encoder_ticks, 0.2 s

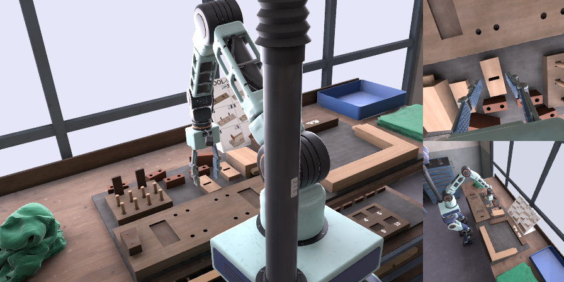R joints 5 42 -8 101 9 38 -16, 524 -101 59, -1 0 -100, 4 100 0, 66. Torso joints 376. Base. Camera -449 490 731, 76 -49 -43, -56 -82 -7
2107,2529,1954,3192,2149,2483,1869,66,376,0,0,2048

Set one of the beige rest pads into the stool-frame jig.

2108,2543,1956,3193,2152,2468,1870,66,376,0,0,2048
